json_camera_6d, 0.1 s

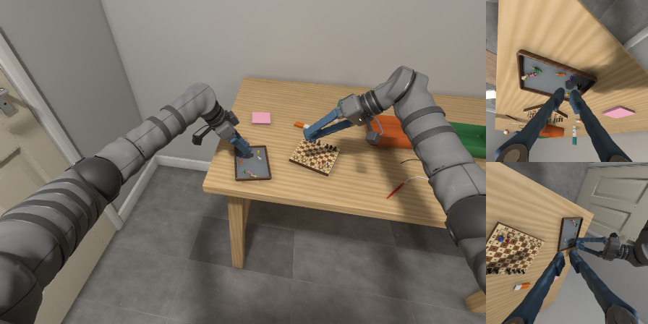R 199 -80 736, -69 37 63, -71 -15 -69, 10. L 8 -48 859, 50 49 71, -28 -69 67, 12. Camera 629, 0 -70 -71
{"right": {"position": [0.199, -0.080, 0.736], "rotation": [0.157, 0.918, -0.365, -0.708, -0.153, -0.690], "gripper": 0.010}, "left": {"position": [0.008, -0.048, 0.859], "rotation": [-0.818, 0.538, 0.206, -0.283, -0.687, 0.669], "gripper": 0.012}}

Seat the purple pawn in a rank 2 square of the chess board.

{"right": {"position": [0.183, -0.078, 0.726], "rotation": [0.168, 0.905, -0.391, -0.597, -0.222, -0.771], "gripper": 0.010}, "left": {"position": [0.004, -0.045, 0.866], "rotation": [-0.807, 0.544, 0.228, -0.270, -0.684, 0.677], "gripper": 0.012}}
